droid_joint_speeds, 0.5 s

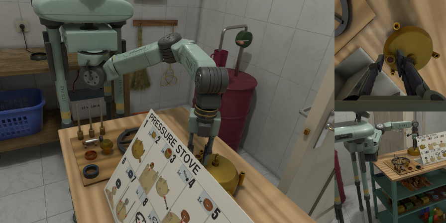R joints -57 116 97 77 64 89 -163, 786 176 104, 1 0 -100, 58 82 0, 32. Torso joints 606. Base. Camera 1225 -196 563, -76 43 -49, 46 89 7

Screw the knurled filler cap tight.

[0.00, 0.00, 0.00, 0.00, 0.00, 0.00, 0.00, 1.00, 0.000, 0.000, 0.000, 0.000]
